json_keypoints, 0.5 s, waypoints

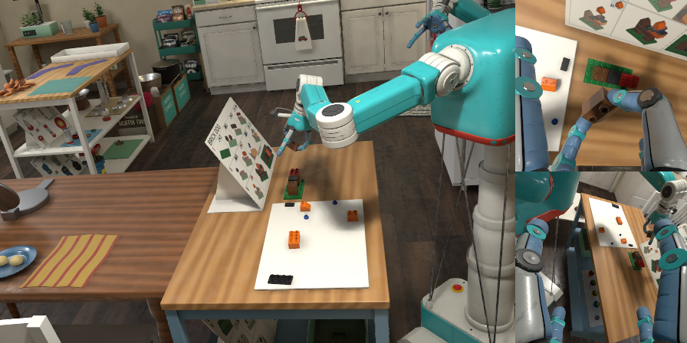R 326 -53 418, -31 82 -48, 94 20 -27, 126, tips 0 -73 123, 72 0 123, 0 72 123, -72 0 123. L 416 485 204, 32 14 -94, 90 25 35, 25, tips 0 18 122, 85 0 117, 0 -20 122, -76 0 122. Base. Camera -861 1404 912, 77 -46 -45, -57 -81 -14
{"right": {"points": [363.8, -151.6, 475.5, 257.5, -67.7, 437.9, 395.1, -38.3, 398.6], "thumb": [0.0, -72.6, 123.2], "index": [72.4, 0.0, 123.3], "middle": [0.0, 72.4, 123.3], "ring": [-72.4, 0.0, 123.3]}, "left": {"points": [376.9, 469.2, 316.8, 435.9, 491.1, 212.2, 395.5, 479.8, 196.6], "thumb": [0.0, 17.9, 121.9], "index": [85.4, 0.0, 117.3], "middle": [0.0, -20.3, 122.2], "ring": [-76.3, 0.0, 121.6]}, "base": [0.0, 0.0, 0.000]}

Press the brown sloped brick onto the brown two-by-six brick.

{"right": {"points": [363.8, -151.6, 475.5, 257.5, -67.8, 437.9, 395.1, -38.3, 398.6]}, "left": {"points": [433.0, 487.2, 266.4, 465.2, 495.0, 150.1, 440.4, 479.0, 146.0], "thumb": [0.0, -7.1, 105.9], "index": [86.1, 0.0, 117.0], "middle": [0.0, 17.5, 93.4], "ring": [-76.4, 0.0, 121.6]}, "base": [-0.2, 0.1, 0.000]}
